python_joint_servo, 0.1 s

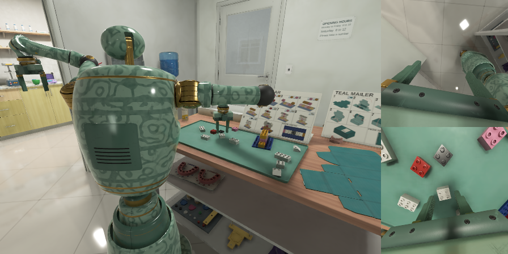R joints 76 86 -76 120 -128 97 -4, 392 -412 48, 0 -1 -100, 17 -99 1, 48. L joints 124 12 63 99 13 136 8, 252 580 335, 0 0 -100, 0 -100 0, 110. Torso joints 247. Base. Camera -642 -295 453, 94 7 -34, 7 -100 -2
right.servo_j([1.323, 1.493, -1.331, 2.100, -2.227, 1.689, -0.071])
right.gripper.move(0.048)
left.servo_j([2.156, 0.210, 1.098, 1.736, 0.231, 2.372, 0.147])
left.gripper.move(0.110)
torso.move(0.247)
base.move(0.000, 0.000, 0.000)

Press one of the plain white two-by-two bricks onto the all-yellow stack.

right.servo_j([1.308, 1.487, -1.339, 2.091, -2.230, 1.665, -0.059])
